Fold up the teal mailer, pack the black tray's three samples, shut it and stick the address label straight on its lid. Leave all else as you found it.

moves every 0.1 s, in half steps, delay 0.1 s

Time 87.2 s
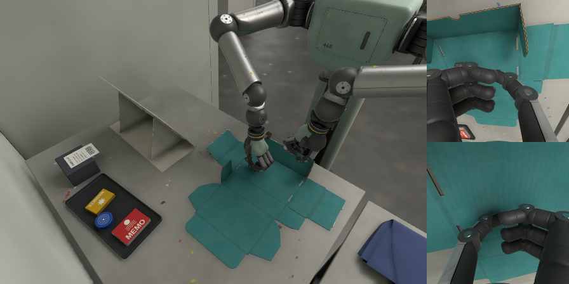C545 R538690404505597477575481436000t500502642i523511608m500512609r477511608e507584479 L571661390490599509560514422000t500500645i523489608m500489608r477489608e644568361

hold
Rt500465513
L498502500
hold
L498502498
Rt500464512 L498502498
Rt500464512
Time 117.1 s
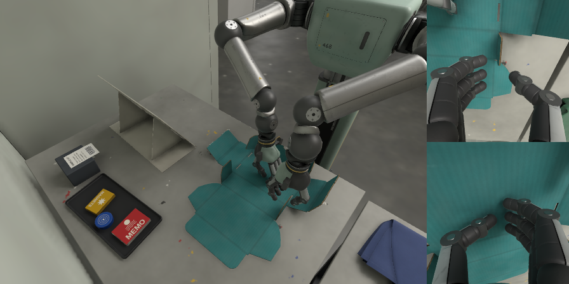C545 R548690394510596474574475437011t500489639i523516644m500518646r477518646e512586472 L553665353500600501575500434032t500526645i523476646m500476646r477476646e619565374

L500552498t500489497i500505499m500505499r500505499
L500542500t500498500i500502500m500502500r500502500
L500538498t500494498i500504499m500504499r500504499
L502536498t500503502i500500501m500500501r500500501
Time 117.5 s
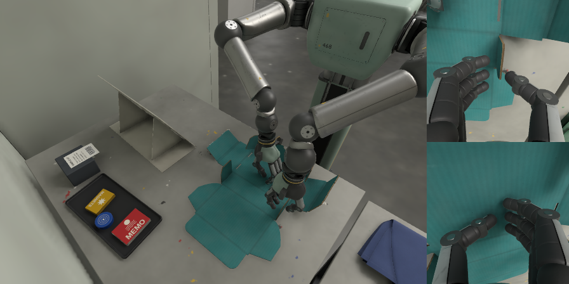C545 R548690394510596474574475437011t500489639i523516644m500518646r477518646e512586472 L553676353501600500576500435023t500520644i523480646m500480646r477479646e618573374

L502520498e498520498
Le500514498
Lt500501500
hold
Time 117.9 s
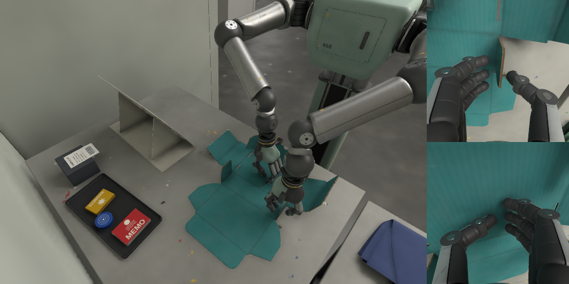C545 R548690394510596474574475437011t500489639i523516644m500518646r477518646e512586472 L553680352500600500576500435025t500523645i523479647m500479647r477479647e617577374

hold
Li500501500m500501500r500501500
Lt500496500i500505500m500505500r500505500
Li500506500m500506500r500506500
Li500506500m500506500r500506500
Lt500496501i500506500m500506500r500506500
Lt500496501i500506500m500506500r500506500
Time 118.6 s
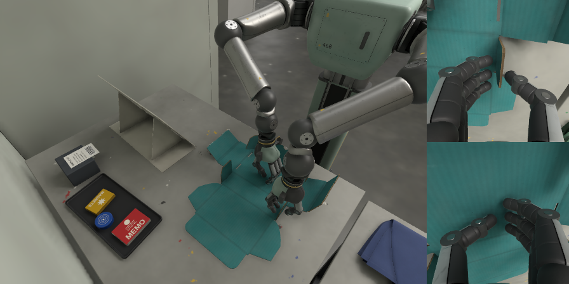C545 R548690394510596474574475437011t500489639i523516644m500518646r477518646e512586472 L553680353500600500576500435017t500519645i523484647m500484647r477484647e617577374

Lt500495500i500506500m500506500r500506500
Lt500494500i500506500m500506500r500506500
Lt500494500i500506500m500506500r500506500
Lt500494500i500505500m500505500r500505500
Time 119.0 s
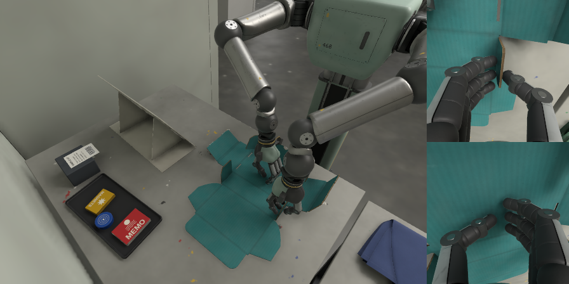C545 R548690394510596474574475437011t500489639i523516644m500518646r477518646e512586472 L553680353500600500576500435006t500515645i523491647m500491647r477491647e617577374

Lt500494499
Lt500496498i500503499m500503499r500502499
Lt500492496i500505497m500505497r500503498
Lt500488494i500508496m500508496r500505497
Lr500505497
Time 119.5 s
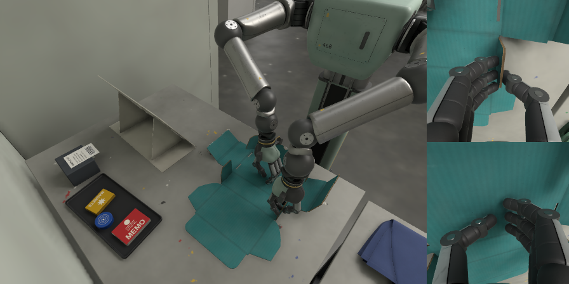C545 R548690394510596474574475437011t500489639i523516644m500518646r477518646e512586472 L553680353500600500576500435000t500511645i523494647m500494647r477496646e617577374

Lt500487494i500508496m500508496r500505498
Lr500502499
Li500509496m500509496
Lr500499501
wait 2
L506496502498502502500
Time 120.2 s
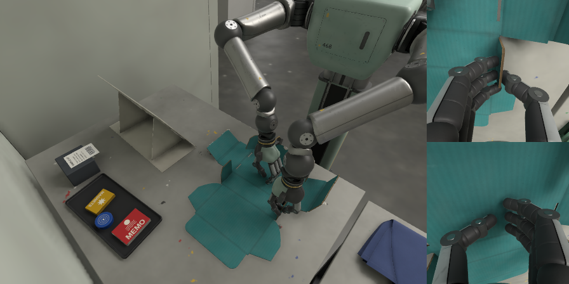C545 R548690394510596474574475437011t500489639i523516644m500518646r477518646e512586472 L553680353500600500576500435000t500510645i523494647m500494647r477500644e617577374

L510492507496502504500
L515488511494500506500
L517484517494500506500
L521484523492502506500
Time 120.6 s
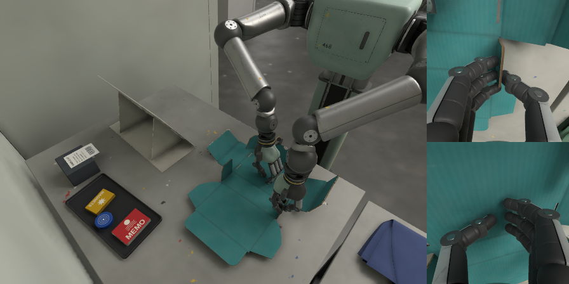C545 R548690394510596474574475437011t500489639i523516644m500518646r477518646e512586472 L554679354497600497576500435000t500510645i523493647m500494647r477500645e622575371

L523486527492502508500
L526488533492500508500
L530494536492500508500
L532500538492502508500
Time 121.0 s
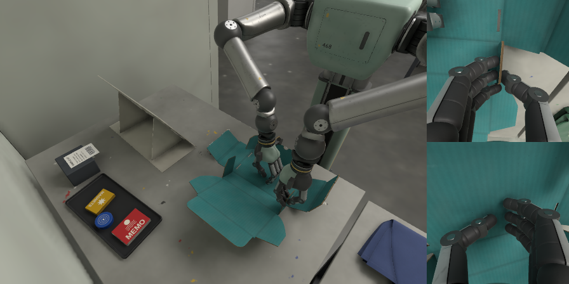C545 R548690394510596474574475437011t500489639i523516644m500518646r477518646e512586472 L558675359491599489576500435000t500510645i523494647m500494647r477501644e630571366

L534508540492500506500r500497502
L532514540494500506500r500495504e516500493
L532520536494502506500i500509496r500492505e512502495
L530526532494500504500
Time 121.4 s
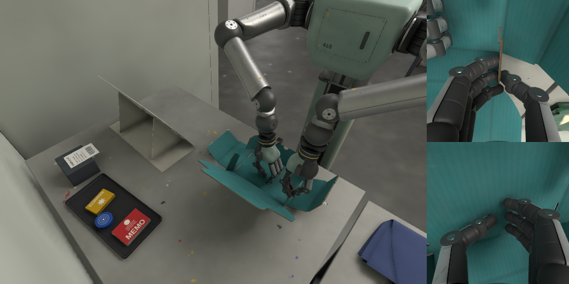C545 R548690394510596474574475437011t500489639i523516644m500518646r477518646e512586472 L562674366483597480576500435000t500510645i523494647m500494647r477504641e637569363

L526532531496500502500i500508497m500507497r500496504
L525536525496500502500
L523538519498500502500
L519536515498500502500
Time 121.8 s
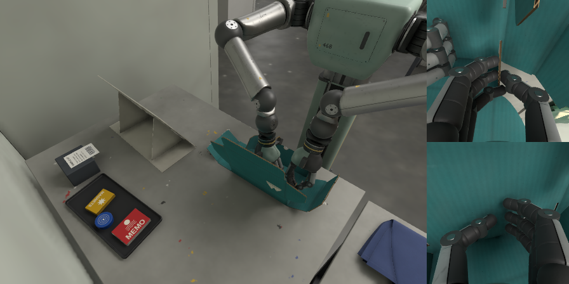C545 R549690394510596474574475437011t500489639i523516644m500518646r477518646e512586472 L567676372477594473576500435000t500510645i523493648m500495647r477508639e639570363

L513530511
L510528507502502498500
Rt500492505i500501502 L506526504502502498500i500510495m500508496r500487508
Li500509496m500508497r500488508
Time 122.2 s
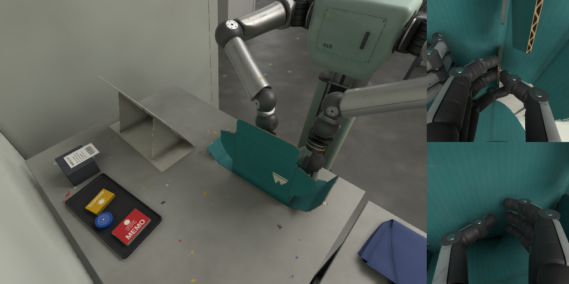C545 R549690394510596474574475437011t500489639i523516644m500518646r477518646e512586472 L570679374475592471576500435000t500510645i523493648m500494647r477513637e639572362

L502520498
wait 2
L502526498t500482491i500513494m500511495r500490507
R504524502 L502530498t500476486i500516492m500515493r500493505
R504488502 L502530498t500475485r500493505
